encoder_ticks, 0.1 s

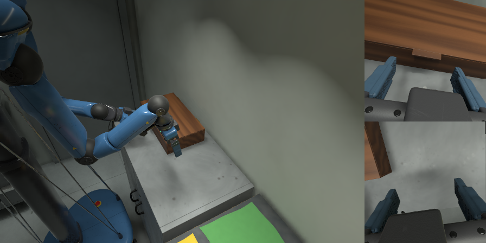R joints 16 7 120 3 -115 -12, 469 -318 195, 21 -1 -98, -4 -100 0, 94. L joints -49 -13 107 -46 -57 59, 450 -2 113, 84 -4 -54, -5 -100 1, 94. Torso joints 844. Base. Camera 174 -903 880, 38 66 -65, 86 -50 0
2234,2127,3412,2082,739,1909,94,1494,1905,3264,1525,1400,2716,94,844,0,0,2048

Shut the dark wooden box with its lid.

2234,2127,3412,2082,739,1909,94,1517,1893,3353,1625,1318,2607,94,844,0,0,2048
